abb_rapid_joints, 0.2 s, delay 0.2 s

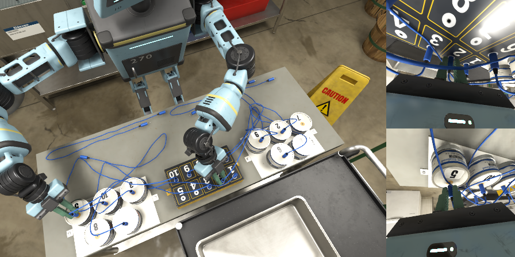R joints 122 70 -105 84 105 -50 -21, 603 -456 92, 50 28 -82, -49 87 0, 12. L joints 118 5 -105 63 65 -76 89, 687 62 76, 52 23 -82, -40 92 0, 15. Torso joints 431. Base. Camera 825 -92 876, -41 15 -90, 37 93 -1
T_ROB_R: MoveAbsJ [122.2,70.4,-104.9,84.2,105.3,-50.0,-20.7], vmax, fine, tool0;
T_ROB_R: g_MoveTo 11.6;
T_ROB_L: MoveAbsJ [118.0,4.9,-104.8,63.5,64.8,-75.9,88.7], vmax, fine, tool0;
T_ROB_L: g_MoveTo 15.3;
Set_torso [430.7];
Set_base [0.0,0.0,0.0];

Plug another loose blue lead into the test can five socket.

T_ROB_R: MoveAbsJ [121.3,69.7,-105.0,83.3,105.6,-49.5,-21.2], vmax, fine, tool0;
T_ROB_R: g_MoveTo 0.0;
T_ROB_L: MoveAbsJ [117.8,4.7,-104.8,63.2,64.4,-75.6,88.8], vmax, fine, tool0;
T_ROB_L: g_MoveTo 26.6;
Set_base [0.0,-0.1,0.0];
